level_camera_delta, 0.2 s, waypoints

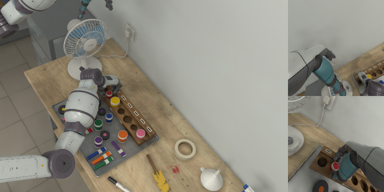R -44 1300 1001, 1 100 0, 81 -1 59, 41, tips 21 28 153, 34 89 154, 9 90 154. L -116 790 1045, 0 100 0, -80 0 -60, 119, tips 21 14 152, 30 -130 154, 6 -130 154. Base. Camera 1371, 9 79 60, 99 -12 0

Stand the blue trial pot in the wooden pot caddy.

R501481495500500501501t500500500i500500500m500499500 L500499500501500500500 B500500500
